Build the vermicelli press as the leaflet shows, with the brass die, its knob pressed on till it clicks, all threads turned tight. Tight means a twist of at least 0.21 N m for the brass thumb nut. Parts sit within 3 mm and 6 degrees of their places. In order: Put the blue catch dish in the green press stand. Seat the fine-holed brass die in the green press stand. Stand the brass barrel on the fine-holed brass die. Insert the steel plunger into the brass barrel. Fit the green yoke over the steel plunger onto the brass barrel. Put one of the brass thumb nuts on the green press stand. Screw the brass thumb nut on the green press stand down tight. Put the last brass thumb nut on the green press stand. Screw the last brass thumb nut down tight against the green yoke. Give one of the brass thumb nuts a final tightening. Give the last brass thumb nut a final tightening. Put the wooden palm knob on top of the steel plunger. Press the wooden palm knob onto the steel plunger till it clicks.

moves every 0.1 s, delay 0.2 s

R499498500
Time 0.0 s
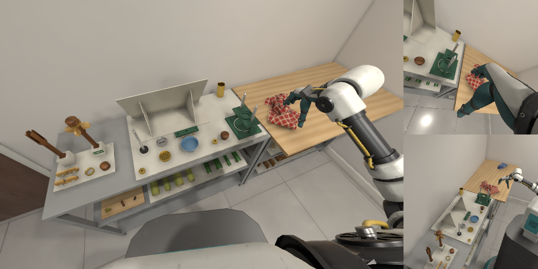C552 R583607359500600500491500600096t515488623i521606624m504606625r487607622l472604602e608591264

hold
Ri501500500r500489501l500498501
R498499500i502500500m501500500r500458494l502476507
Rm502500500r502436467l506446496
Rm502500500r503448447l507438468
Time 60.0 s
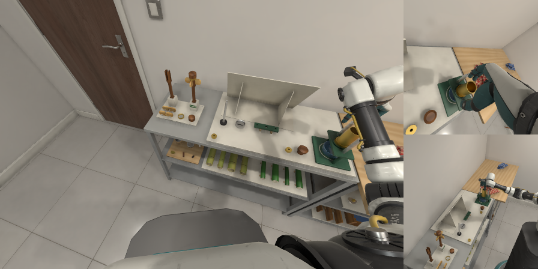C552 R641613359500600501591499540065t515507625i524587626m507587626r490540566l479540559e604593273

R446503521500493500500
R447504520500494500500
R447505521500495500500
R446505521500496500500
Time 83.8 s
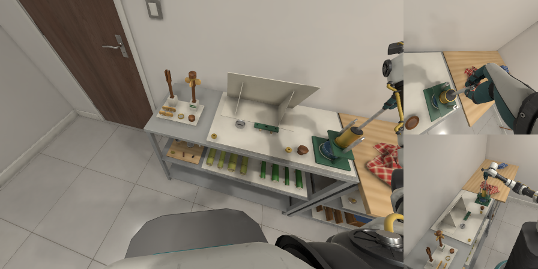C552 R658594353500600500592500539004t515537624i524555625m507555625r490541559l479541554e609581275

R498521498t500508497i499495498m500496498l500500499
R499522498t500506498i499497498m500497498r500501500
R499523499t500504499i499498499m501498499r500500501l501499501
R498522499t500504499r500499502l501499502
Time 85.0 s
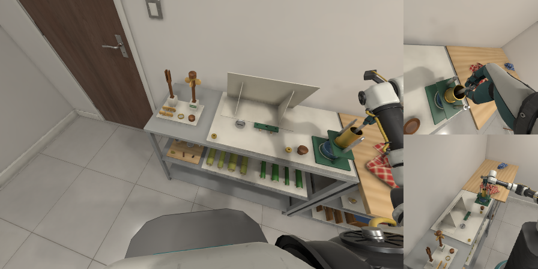C552 R658614353500600501592500539004t515536624i524555626m506555625r490542558l479541553e609586268

Rt500501500i499500500m500499500r500500499l500500499
Rt500498500i500502500m500502500r500500499l500500499
R498498499t500496500i500504500m500504500
Rt500490500i501512500m500513500r500500502l500500502
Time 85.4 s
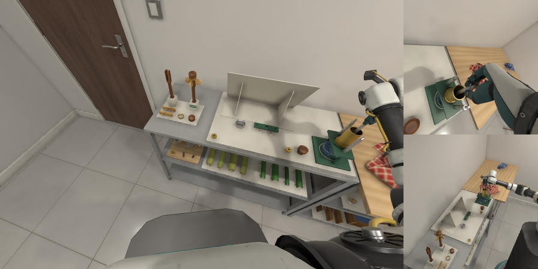C552 R658614353500600501592500539005t515535624i524556625m506555625r490542559l478541554e609586268

Rt500478500i500522500m500523500r500500503l500500503
Ri500522500m500522500r500500504
Rt500487500m500514500
Ri500505500r500500502l500500502
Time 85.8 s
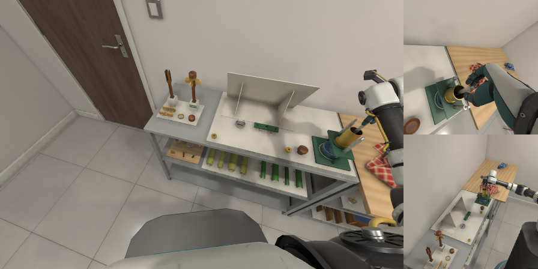C552 R658614353500600501592500539027t515525625i524567626m506568625r490542560l478541555e609586268

Ri500501500r500500502
hold
Rl501500501
Rr500499501
hold
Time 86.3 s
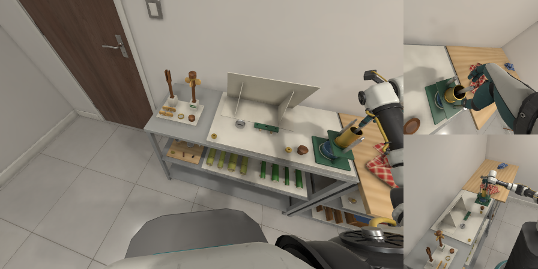C552 R658614353500600501592500539054t515512625i524581626m506581625r490542564l478540558e609586268

R499493499r500499501l500499501
R499485499r500499501
R496476502500499500500
R490470507500497500500
R479476516500493500500l501500501
R466490526500488500500
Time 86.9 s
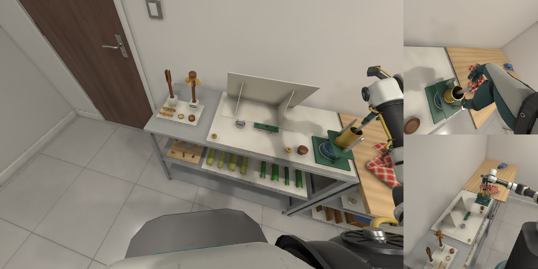C552 R657609354500600501592500539054t515512625i524581626m506581625r490540566l478540559e609585269

R457507531500485500500
R454517531500484499500
R455524527500484499500
R456529523500484500500
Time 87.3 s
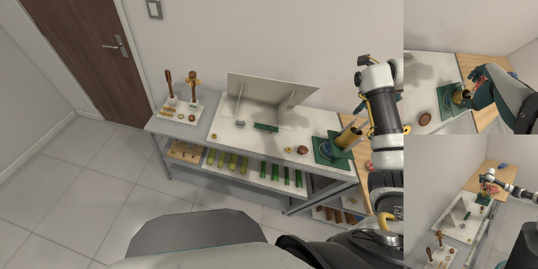C552 R646605363499600501585500552054t515512625i524581626m506581625r490540566l479539560e602590279

R458532518500485500500
R458535516500486500500
R459537515501487500500
R460536514501488500500
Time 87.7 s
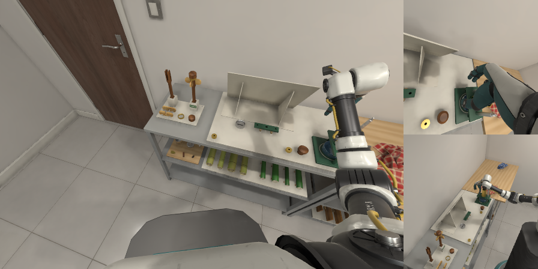C552 R629617373500600500572500570054t515512625i524581626m506581625r490540566l479539560e592600283

R460538514500487500500
R460538514500487500500
R460537515500487500500
R459535517501487500500
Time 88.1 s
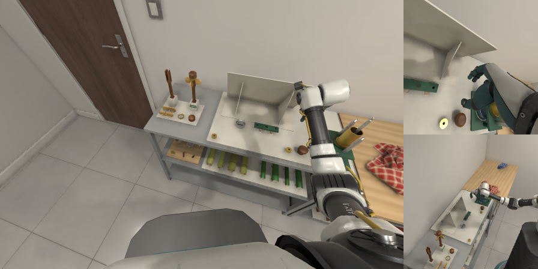C552 R613632380500600500558500581054t515512625i524581626m506581625r490540566l479539560e582609284

R460532519501486500500
R462529519500487500500
R469522517500489500500
R477515513501492500500
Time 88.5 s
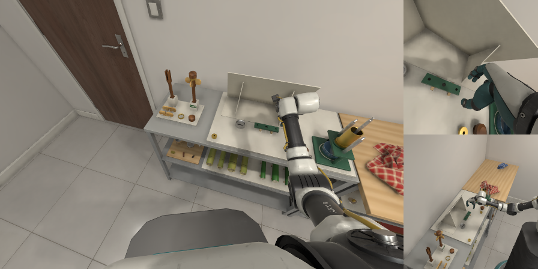C552 R597648387500600500542500591054t515512625i524581626m506581625r490540566l479539560e569615287

R487507507501495500500
R494501502
hold
hold
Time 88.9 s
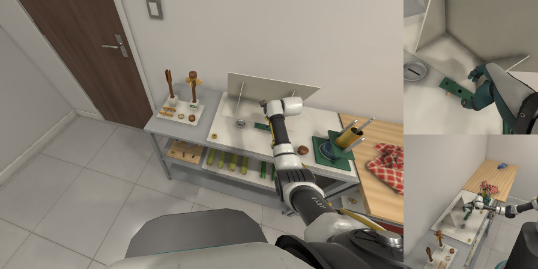C552 R588655393500600500530500595054t515512625i524581626m506581625r490540566l479539560e562615291

hold
R500506498
R501515498
R500523498499500501500
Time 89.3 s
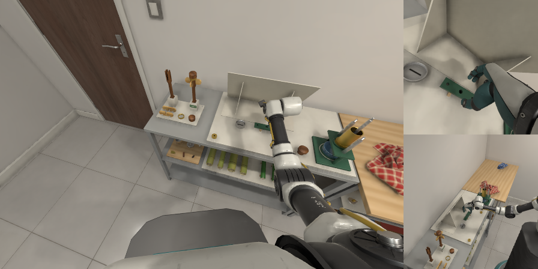C552 R587655393500600501530499595054t515512625i524581626m506581625r490540566l479539560e562615292

R500524498
R499520499500500500500
R499515498
R499506499
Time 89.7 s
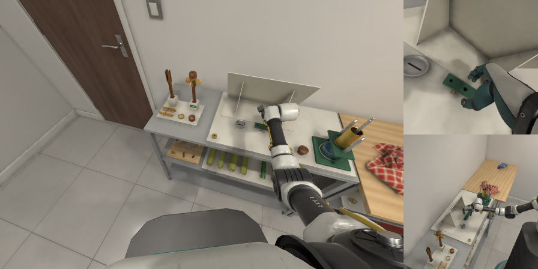C552 R588665393499600500530501595054t515512625i524581626m506581625r490540566l479539560e561615292

hold
hold
hold
hold
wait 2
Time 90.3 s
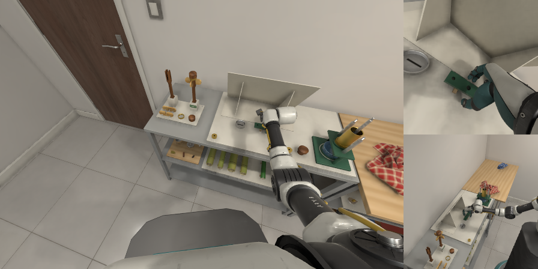C552 R588668393499600500530500595054t515512625i524581626m506581625r490540566l479539560e560615292

R500498499
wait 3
Rt500512500i500488500m500488500
hold
Rt500512500i500488500m500488500
Rt500510500i500494500
Rt500500499i500498500m500499500
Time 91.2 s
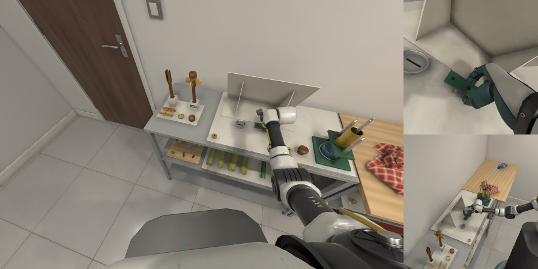C552 R588668393499600500530500595035t515522625i524571626m506571626r490540566l479539560e560615292

R499498499t501515496i499492498m500493497r500500499l500500499
R499498499t503530489i498484495m499485494r500500497l500500497
Rt505541482i497479492m499480491
R499493499r500500497
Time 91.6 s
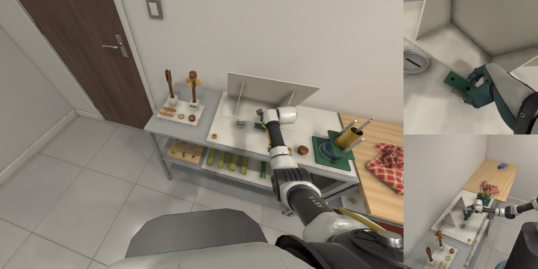C552 R588668393499600500530500595030t515524624i524569626m506569625r490540565l479540559e560615292

R499486499t505540482i497478492m500480491r500500497l501500498
R503476498500504500500l501501498
R509466496500509500500m499479491r500500497l501501498
R518458492500514500500t504538483i497478493m498480492r500500497l500500498
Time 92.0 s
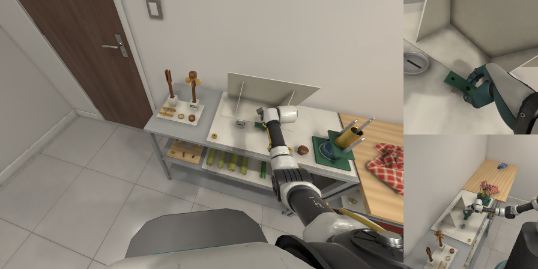C552 R588666392499600500530500595028t515526624i524568625m507568625r490540561l479540556e560615292

R526453488500518500500t504537484i497479493m498481492l500500498
R532454485500520500500t504535486i497480494m500482493r500501497l500500498
R536455484500521499500t504533487i498480494l500501498
R537456484500521499500i498481494m500483493
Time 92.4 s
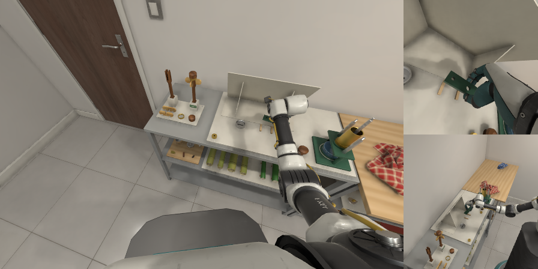C552 R596650389499600500549500587028t515526624i524568626m505568625r491540559l479540553e565614290

R536457483500520500500t503531488r499501499l500501499
R536458483500520500500t503530489i497482495m499484494r499501499l500501499
R536460482499520500500i498483495r499502499
R536462482499520500500t503529490
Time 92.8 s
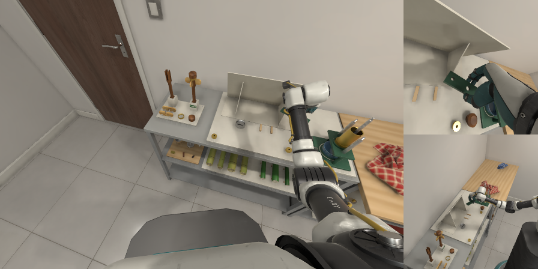C552 R611634383499600500572500569028t515525624i524568626m506568625r490541557l478541552e573610290

R534464482500520500500m499485494
R533465481500520499500
R532466481500521499500t503529490i498484495
R530470481500520500500
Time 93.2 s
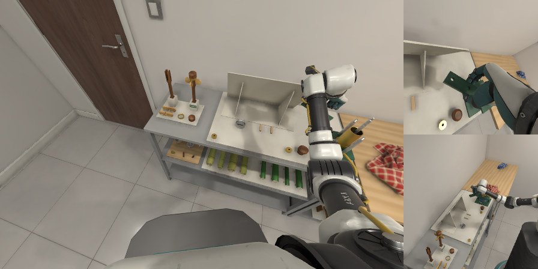C552 R626620376499600500589500546028t515525624i524568626m507568625r490543556l478542551e581603292

R530472480500520500500t503530489i497483495m499484494
R528475480499520500500
R528477479499521500500t504531488i497483494
R526482479500520500500
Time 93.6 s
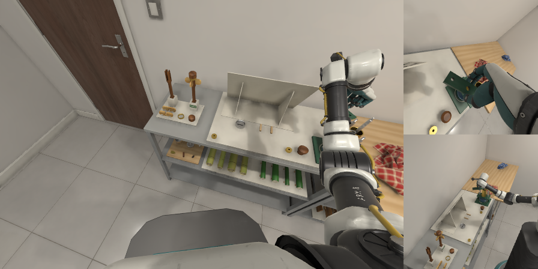C552 R638609368499600500598501519028t515525624i524568626m506568625r490543556l478542551e586595295

R526486477500520499500t504533488i498482494m499483493
R526490477500520499500t504534487i498482494
R524494477499519500500t504535486i498481494
R520498480500515500500
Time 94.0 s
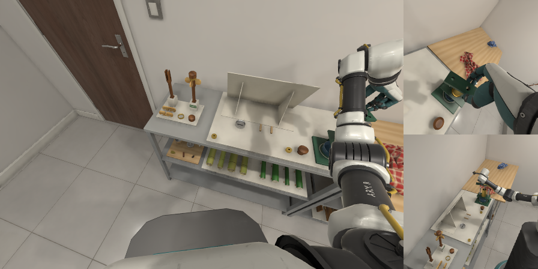C552 R650603360499600500600501490028t515525624i524568625m506568625r490543556l478542551e589589297

R514499484500511499500
R507499490500506499500t503534487
R502498495
hold
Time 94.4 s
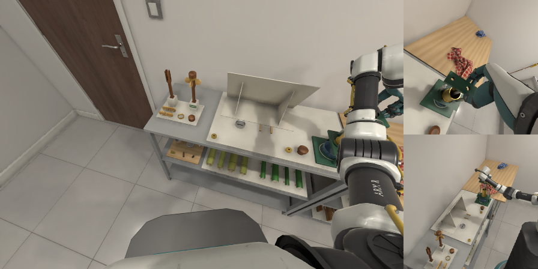C552 R657603353500600500596500471028t515525624i524568626m506568625r490543556l478542551e591585297

R498497498500500500500
Rt504533487i497482494
hold
R499500498502500500500
R499503497504500500500
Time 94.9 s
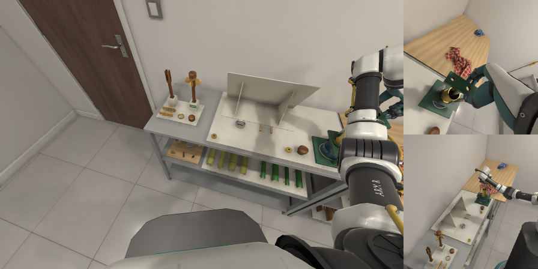C552 R658603352500600500595500470028t515525624i524568626m506568625r490543556l478542551e592584297

R498507497
R498509497502500500500
R498512498
R499514499
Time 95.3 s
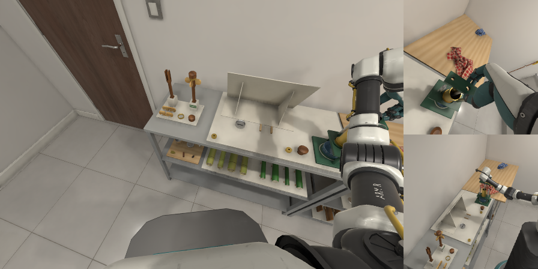C552 R658605352500600503595501470028t515525624i523568626m506568625r490543556l478542551e593586294

R499518499
R498520499
R498519498
R498514498
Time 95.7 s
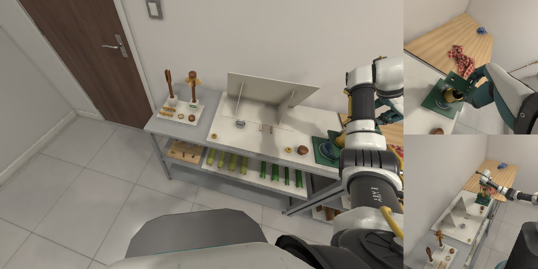C552 R658612352500600504595502470028t515525624i523568626m506568625r490543556l478542551e593589292

R499506498
hold
hold
hold
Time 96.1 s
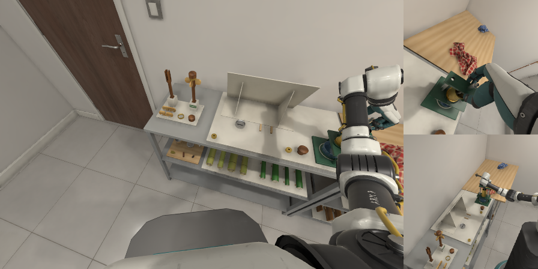C552 R657619352499600504595502470028t515525624i523568626m506568625r490543556l478542551e593592290

hold
hold
R498497498
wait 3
R499499498500499500500
R499501498500498500500
R499503498500498500500
R499504498
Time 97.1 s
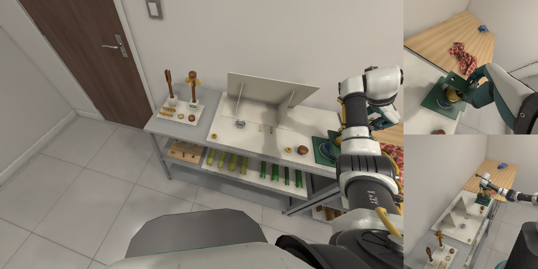C552 R657620352499600504596502471028t515525624i523568626m506568625r490543556l478542551e593592290

R499504499
R499504499
hold
hold
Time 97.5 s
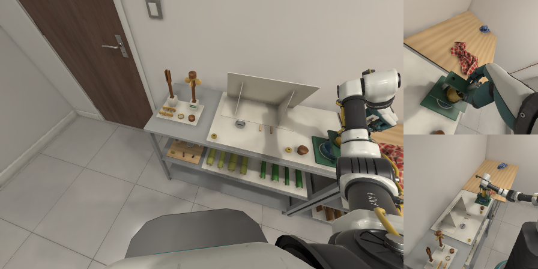C552 R658622352499600504596502472028t515525624i523568626m506568625r490543556l478542551e593593289

R498497498t503533487
hold
hold
R499499498
